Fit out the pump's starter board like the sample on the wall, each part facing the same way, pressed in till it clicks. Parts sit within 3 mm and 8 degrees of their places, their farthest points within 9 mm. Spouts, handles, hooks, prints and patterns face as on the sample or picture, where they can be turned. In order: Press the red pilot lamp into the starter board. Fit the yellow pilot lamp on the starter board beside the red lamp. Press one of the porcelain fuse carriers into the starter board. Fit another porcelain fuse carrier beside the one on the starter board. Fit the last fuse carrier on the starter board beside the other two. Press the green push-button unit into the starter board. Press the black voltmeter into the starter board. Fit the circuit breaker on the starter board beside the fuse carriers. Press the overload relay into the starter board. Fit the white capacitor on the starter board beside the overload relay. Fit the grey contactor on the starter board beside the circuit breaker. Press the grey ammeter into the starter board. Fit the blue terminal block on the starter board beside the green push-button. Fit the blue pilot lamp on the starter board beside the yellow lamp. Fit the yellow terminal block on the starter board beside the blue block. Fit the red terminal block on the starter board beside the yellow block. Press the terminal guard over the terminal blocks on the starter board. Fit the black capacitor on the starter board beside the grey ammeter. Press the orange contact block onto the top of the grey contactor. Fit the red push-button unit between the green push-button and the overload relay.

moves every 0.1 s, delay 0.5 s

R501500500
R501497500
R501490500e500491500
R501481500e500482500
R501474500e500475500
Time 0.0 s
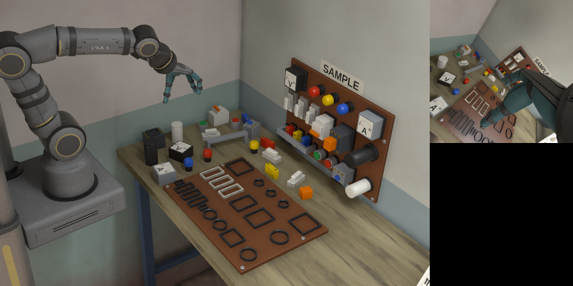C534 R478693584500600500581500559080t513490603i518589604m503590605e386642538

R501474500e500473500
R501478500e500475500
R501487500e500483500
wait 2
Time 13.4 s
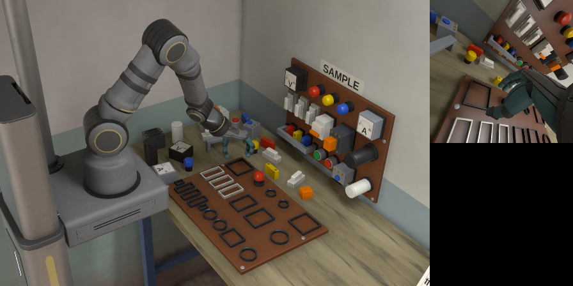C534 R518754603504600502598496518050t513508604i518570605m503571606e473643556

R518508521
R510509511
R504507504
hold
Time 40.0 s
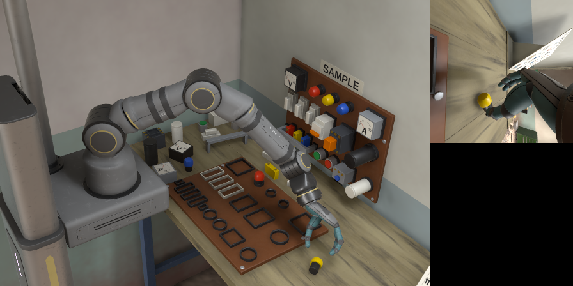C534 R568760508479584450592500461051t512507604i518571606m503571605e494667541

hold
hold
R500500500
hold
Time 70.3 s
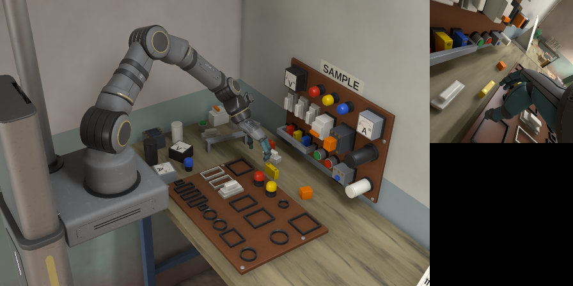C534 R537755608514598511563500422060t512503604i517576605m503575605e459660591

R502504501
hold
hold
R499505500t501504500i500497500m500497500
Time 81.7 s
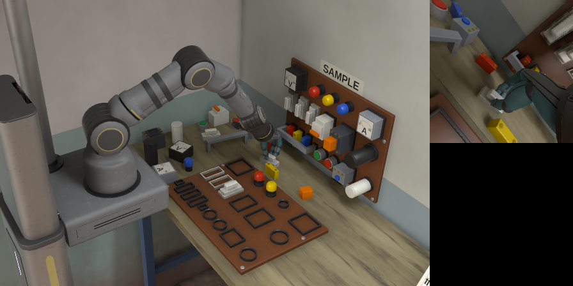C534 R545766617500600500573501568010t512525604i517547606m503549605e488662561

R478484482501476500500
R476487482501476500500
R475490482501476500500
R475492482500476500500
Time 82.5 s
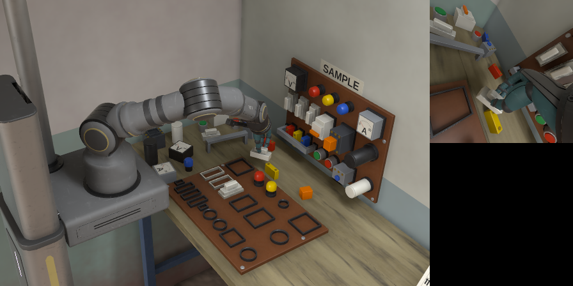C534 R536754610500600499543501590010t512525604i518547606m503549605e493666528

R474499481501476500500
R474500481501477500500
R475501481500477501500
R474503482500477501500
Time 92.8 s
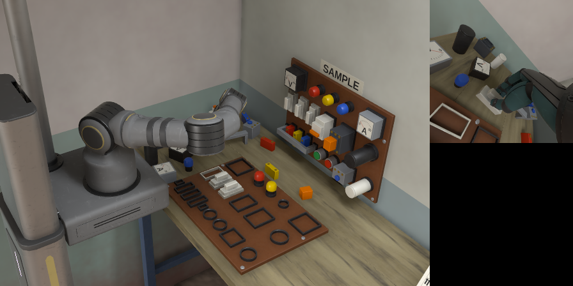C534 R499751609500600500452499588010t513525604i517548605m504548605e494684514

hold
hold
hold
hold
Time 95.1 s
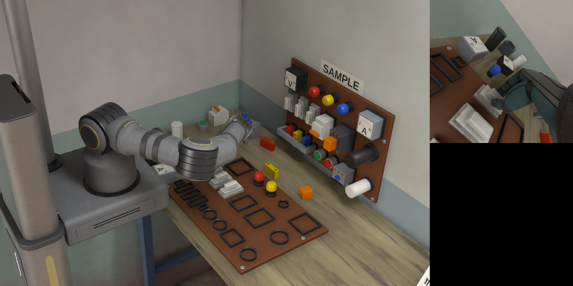C534 R499762598499600503441497581009t513525604i514547604m504546604e491692508

R502516499
R502517499
R502500501
R502500500
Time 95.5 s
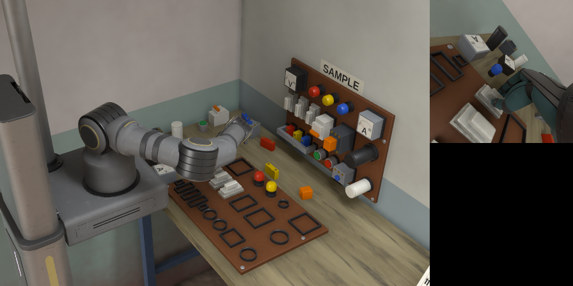C534 R498764598499600503441497580008t513526604i514547604m503547605e491693508

hold
hold
hold
hold
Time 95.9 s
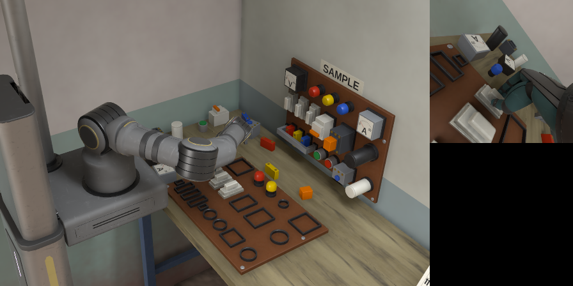C534 R498764598500600503441497581009t513526604i514547604m503547604e491693508

R502501499t502521493i503486494m501493497
R502498499t501507498i501495499m500498499
R502491499t500499500i499500500m500501500
R501483501t500498500i497501500
R500478510500502500500t500498500i499501499m500501499
R498480522500504500500t500498500i499501499m500501499
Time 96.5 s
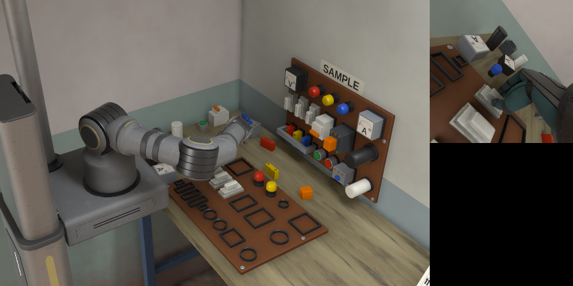C534 R498763598499600502441498580009t513526604i514547605m503547605e491692508

R496486539499507500500t500494500i500508500m500510500
R494491553499510500500t500489501i502514501m500515501e516490538
R493494563500512500500t500485501i502518501m501514501e517491548
R492496567500513500500t500487500i503515500m501515500e515492555
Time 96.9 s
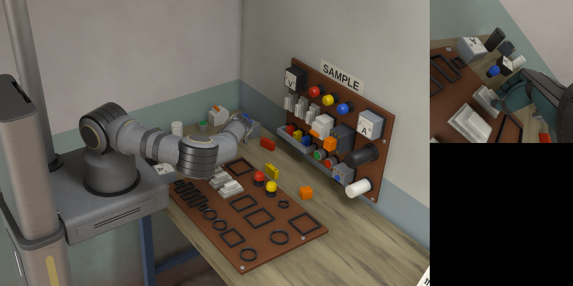C534 R499759599499600502441498581012t513524604i514549605m503549605e491689508

R492498569500514500500t500493500e511490559
R492499570500514500500e506489561
R492501570500514500500i501502500e501491564
R492502570500514499500e496494565
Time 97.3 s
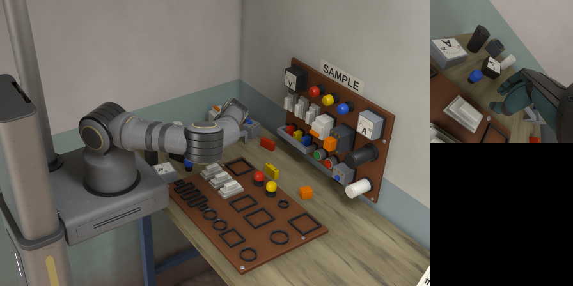C534 R497755615499600501450499586035t513514605i515562606m503562605e496686520

R492505567500513499500e491497565
R493508563500513499500e487501560
R494512553501511500500
R496515541501508500500
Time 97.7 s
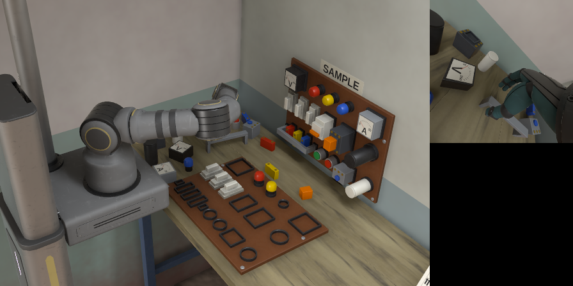C534 R495755635499600500462500593052t513507605i517571605m504571605e499683535

R498516525
R499514512500502499500
R500509503
hold
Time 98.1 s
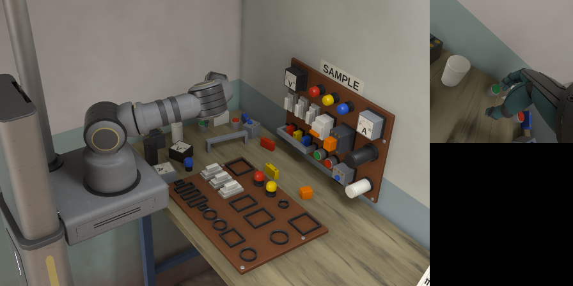C534 R492757658499600499477501597052t513507605i518572605m504572605e497682557

hold
hold
hold
hold
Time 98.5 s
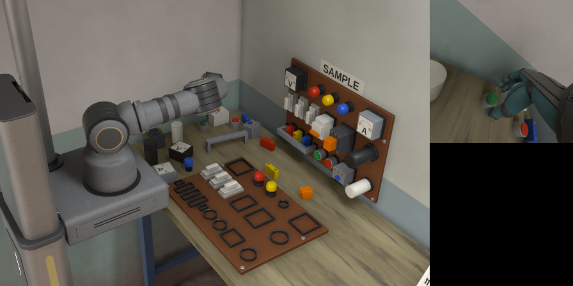C534 R491762667499600500482500598052t513507605i518572605m504572605e493686568

hold
hold
R501499499
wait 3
R500505500t500503500i500497500m500497500
R499511500t500505500i500495500m500495500
R499515500i500495500m500495500
R499514500t500504500i500495500m500495500
R500510500t500504500i500495500m500495500
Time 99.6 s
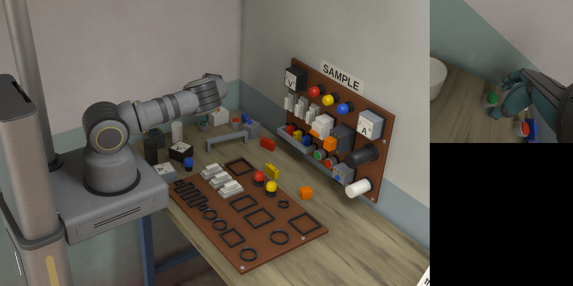C534 R491762666500600500482500598052t513507605i518572605m504572605e493686569

R500506500t500504500i500495500m500495500
Rt500504500i500495500m500495500
Rt499504500i500495500m500495500
Rt499504500i500495500m500495500
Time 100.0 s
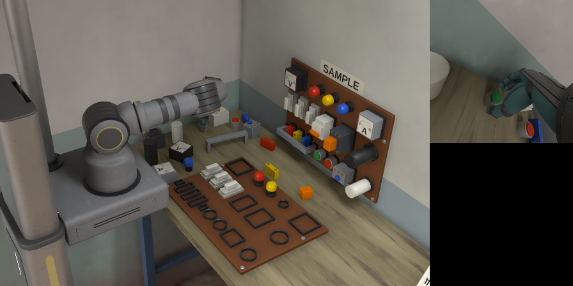C534 R490766667500600499482500598043t513511605i518567605m504567605e493688569

Rt500505500i500495500m500495500
Rt500502500i500499500m500495500
Rt500505499i500497499m500499499
Rt501516496i500490497m500496498
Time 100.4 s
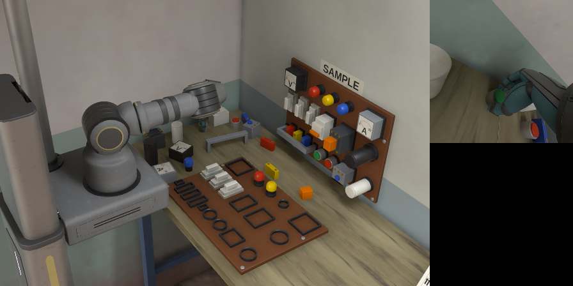C534 R490768667500600500482500598033t513515605i518561605m504561605e493689570

Rt502526492i499484495m500493497
Rt503529490i499482494m500491497
Ri499481494m500490497
R500495499
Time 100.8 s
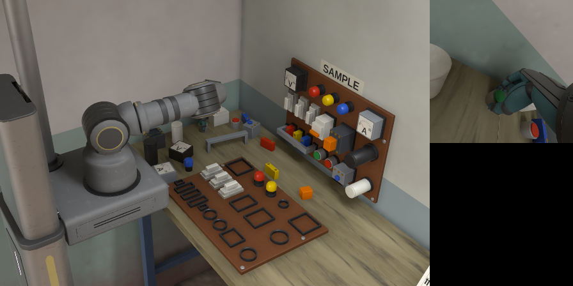C534 R490768667500600500482500598028t513517605i518558606m504557606e493689570

R500489499
R501479493
R502470483t502521494i500486496m501493498
R503466468t502520495i500487496e510472466
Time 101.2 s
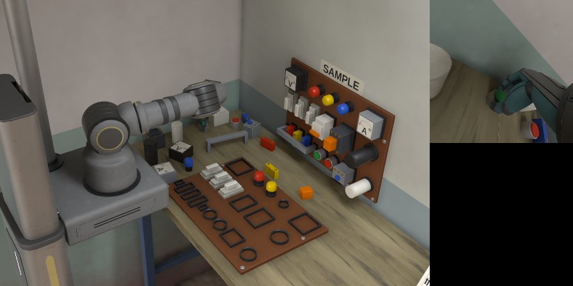C534 R490768667500600500482500598025t512520604i517557605m503557605e493689570

R503469452t502521493i499486495m501492497
R503475440t503524492i499484494
R503481433t503527491i499482494m501490496
R504486430t503528490
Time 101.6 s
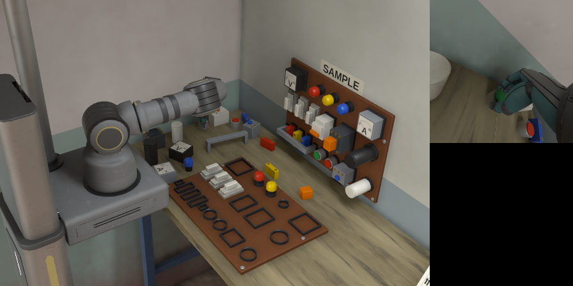C534 R490764666500600500482500598024t512520604i517557605m503557605e493687569

R504490430
R504494430e492490434
R503496430e488496432
R503497429
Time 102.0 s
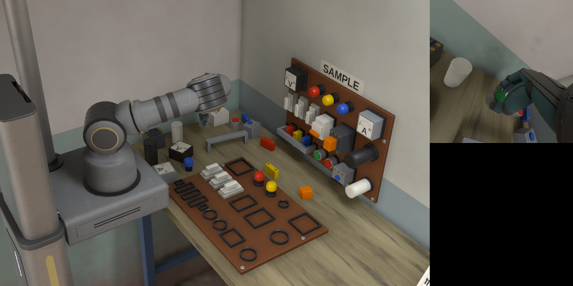C534 R492754650500600500483500598024t512519604i518557605m503557605e496676555

R503498429
R503500429
R504502430
R504503430e458517438
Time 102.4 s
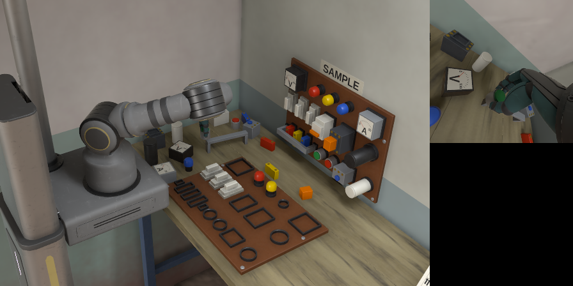C534 R493751626500600500483500598024t512520604i519556605m504557605e495669534

R504504430
R503505430
R504507431
R504509432
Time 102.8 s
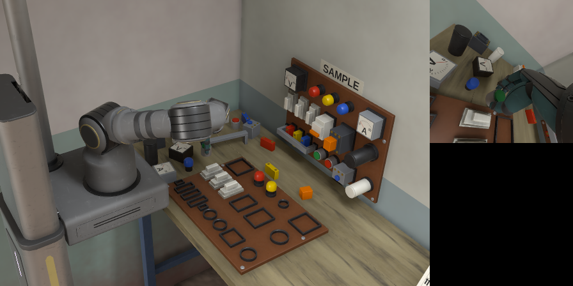C534 R494750602500600500483500598024t512520604i519556605m504557605e488669510

R504511434
R503513441e456516479
R503515451
R502516466t504528490i498482493
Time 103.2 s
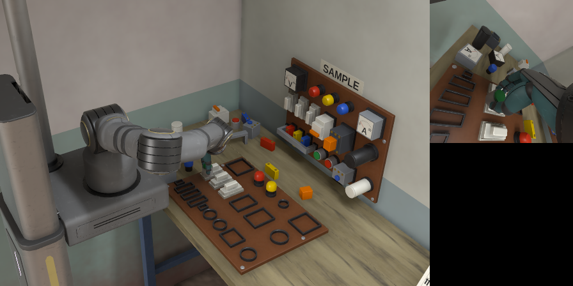C534 R496752575500600500483500598024t512520604i519556605m504557605e468676486

R502515482
R501512493t504525492i498483495m500491497
R501507498t503520494i499487496m500493497
hold
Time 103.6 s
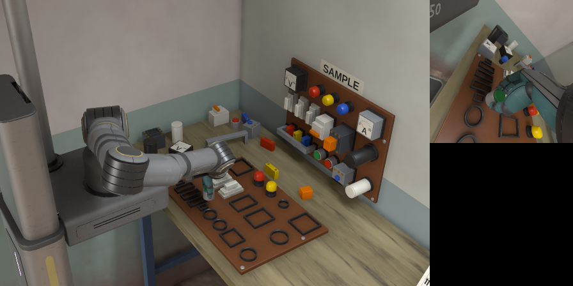C534 R497756556500600500483500598024t512520604i519556605m504557605e455679479

R501501500
Rt502521494i500486496
hold
hold
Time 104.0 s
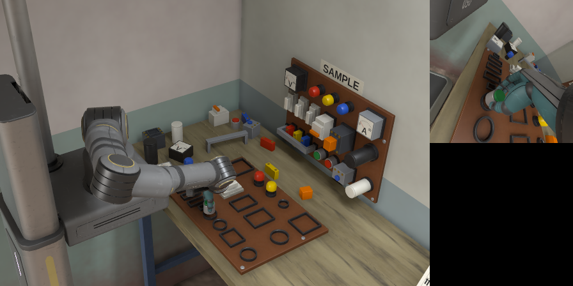C534 R497761549500600500483500598025t513519604i517557605m504557605e450683477

Rt501520494
hold
R500500502
hold
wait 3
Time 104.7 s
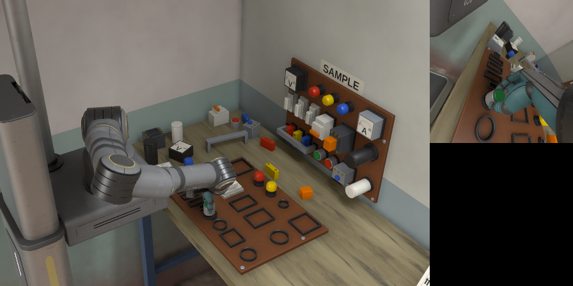C534 R497761549500600500482500598025t514519604i518557605m503557605e450683477

R501500500500500501500
R503502500501500501500
R503503500
R502505500
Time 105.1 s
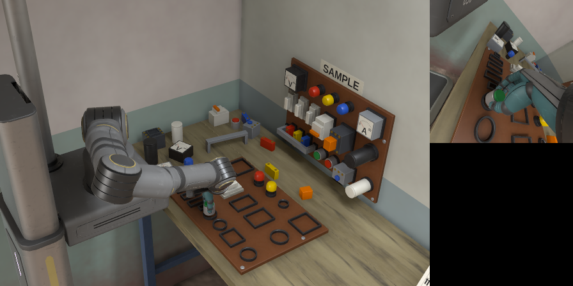C534 R497761550500600500482500598025t513519604i518557605m503557605e451683477

R501506500
R500507501
R500506501
R501507500t501521494i499485495
R501507500t501519495i499486496
